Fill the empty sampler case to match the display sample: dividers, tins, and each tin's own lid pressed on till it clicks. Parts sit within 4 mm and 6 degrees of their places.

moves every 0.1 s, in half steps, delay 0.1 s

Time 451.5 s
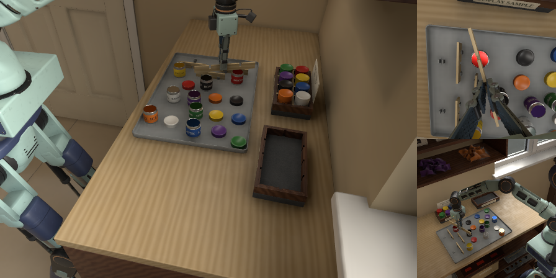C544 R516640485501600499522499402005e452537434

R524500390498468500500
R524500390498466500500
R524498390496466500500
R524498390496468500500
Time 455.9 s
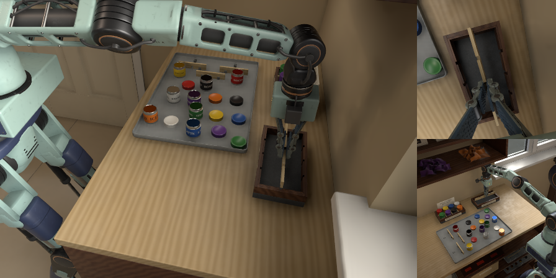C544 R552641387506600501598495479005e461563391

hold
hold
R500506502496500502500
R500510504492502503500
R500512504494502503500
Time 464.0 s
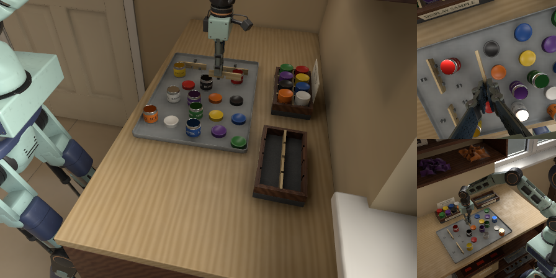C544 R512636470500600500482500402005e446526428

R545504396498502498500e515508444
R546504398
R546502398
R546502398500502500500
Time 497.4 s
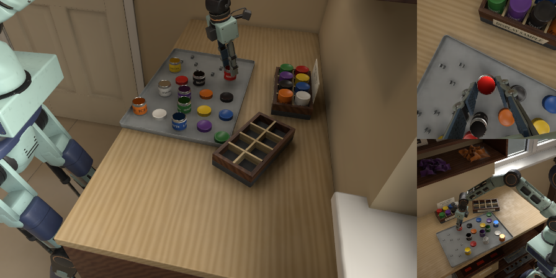C544 R521640484522597511547500412042e448529429

R501492393
R521492399498498502500
R544492404498498502500
R557492410500496502500e519526439
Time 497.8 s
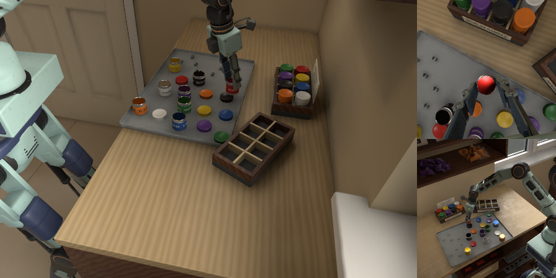C544 R523638461522597512549500413042e446522415

R561492412e519530441
R563492411500498498500e518532447
R566492413500498498500
R564494413
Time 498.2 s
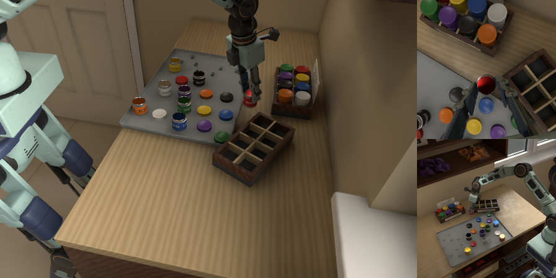C544 R537637442521597513551500414042e450528402

R563492411500498500500
R564492413500496498500
R564492415
R564492415498498498500
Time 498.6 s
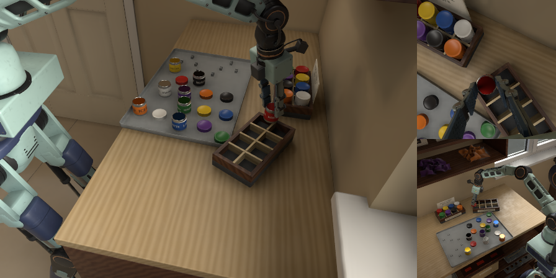C544 R551635423520597513553501415042e454538394

R562494418
R548498435
R531504460500498498500
R516504484
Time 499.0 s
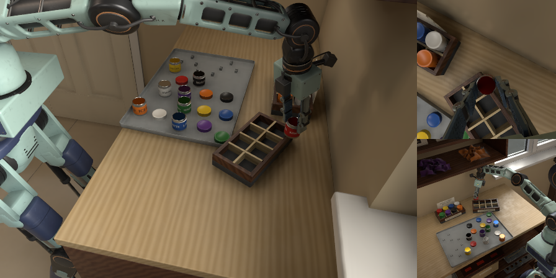C544 R562634407520597514554501416042e460555394

hold
hold
R500498500
hold
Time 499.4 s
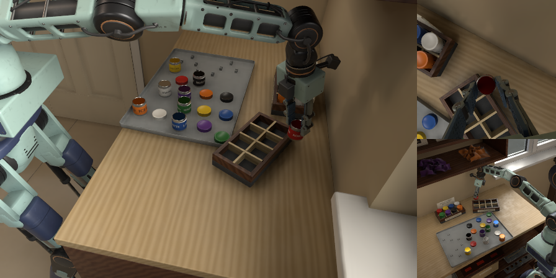C544 R563635406521597513554500416042e461559395

hold
R495486505500508500500
R487476512500518500500
R482478516500526500500
R478490519500528500500
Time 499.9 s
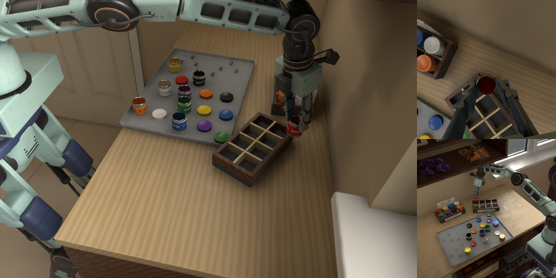C544 R562632408522597511546500411042e460553394

R476496521500530502500
R476498521500530502500
R477502523500532500500
R476506519500530500500
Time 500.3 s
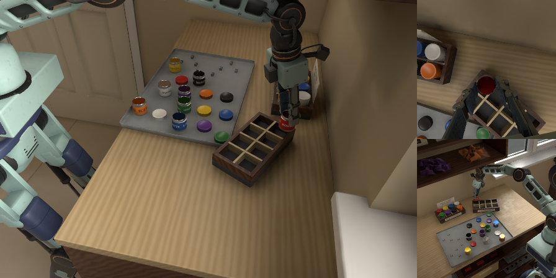C544 R557631412524597506525500403042e456542395

R483514512500520500500
R493520507500510500500
R498516502
hold
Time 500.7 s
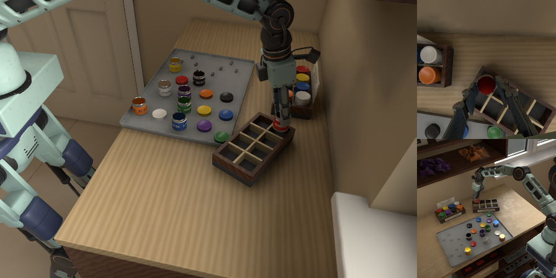C544 R554634415524597502512499401042e455538398

hold
R500500500
R500502500
R500510500
R498518500
R500526500
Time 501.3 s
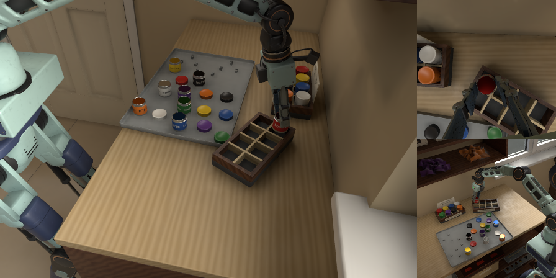C544 R554635415524597503512500401042e455538398

R500530500
R500528500
R500520500
R500510500
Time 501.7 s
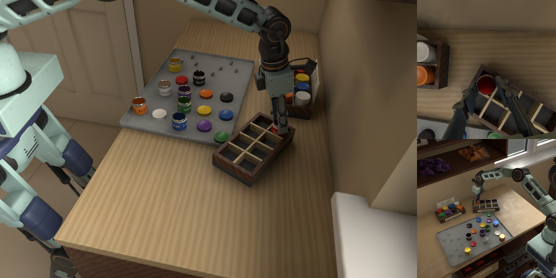C544 R553641415524597503512500401042e456541398

hold
hold
R500500500500500500514
hold
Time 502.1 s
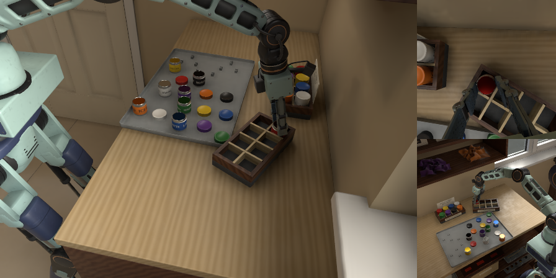C544 R553643415524597503512500401042e456541398

hold
hold
R500484500
R498456500500498502500e489484489
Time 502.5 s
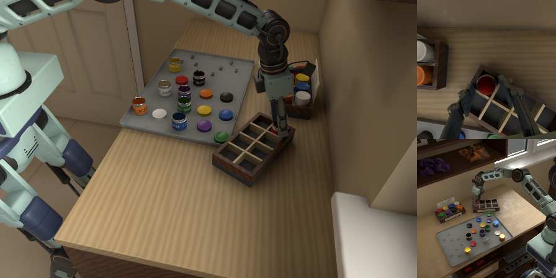C544 R553643415524597503512500401056e456541398

R486446498500490504474e484474482
R468460490499480506500
R458482489499472508500
R456500489497468510500
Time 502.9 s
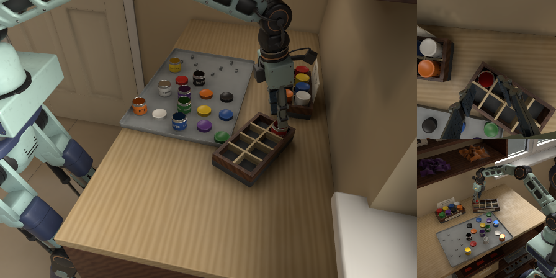C544 R550634414522598504520500402049e453536395

R454510490497468510500
R454512490495468511500
R454510488495468511500
R454512490495468511500
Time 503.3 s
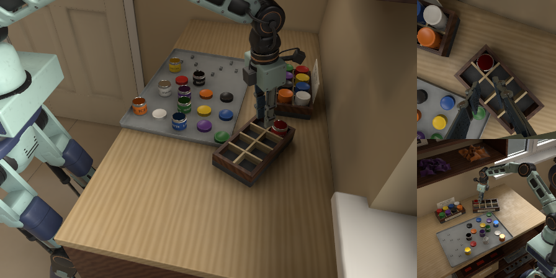C544 R541634412514599506542499409030e450533390

R456512487495470509500
R456512489493468509500
R456510487493468509500
R454512490493468509500
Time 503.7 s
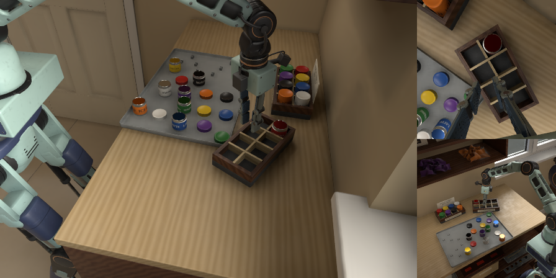C544 R532637410507600505560499420030e448531387

R458514489493472507500
R469516492495480507500
R483512494497488504500
R494508499
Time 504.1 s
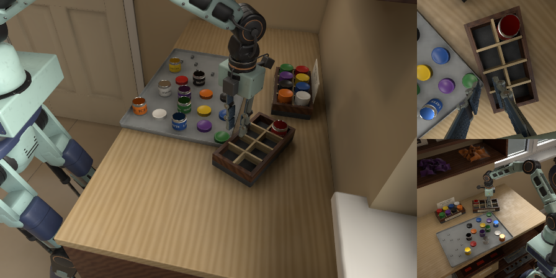C544 R522640407501600500577499437030e447529385

R498502500
hold
hold
R502522498500500500497
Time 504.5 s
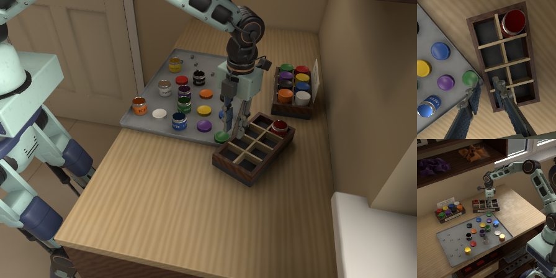C544 R521641407500600500579500438030e447529385

R502544498
R502538500
R502518500
hold
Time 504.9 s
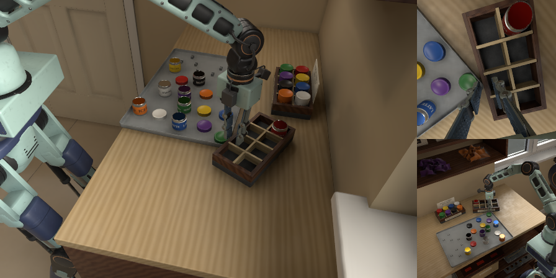C544 R522647407500600500579500438027e449532385

hold
R500500500500500500473
R500502500
hold
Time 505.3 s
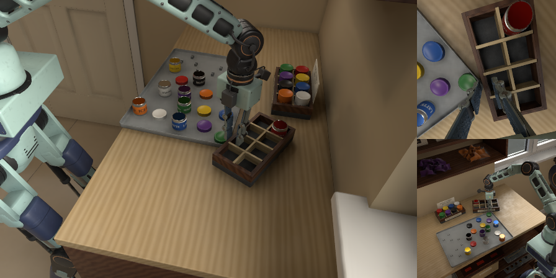C544 R522647407500600500579500438023e449533385

hold
hold
hold
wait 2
R507500489500494500500
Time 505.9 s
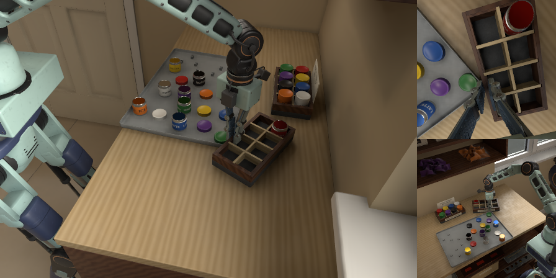C544 R522648407500600500579500438011e449533385

R511500476500488500500
R518500464500482498500
R523500457498480496500e501518476
R525500457498482498500
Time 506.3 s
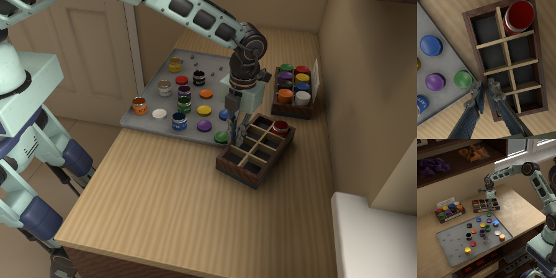C544 R523648404499600501583501445011e449535383

R527500456498482498500
R529500456498482498500
R529500456498484496500
R531500458498486496500
